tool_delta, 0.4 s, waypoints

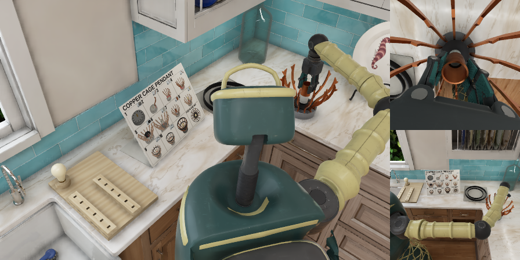R 561 990 1442, 1 100 0, 60 0 -80, 46. Base. Camera 1143, 1 66 75, 100 -1 0

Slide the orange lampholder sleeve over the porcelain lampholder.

R499500510501500501490 B500500500
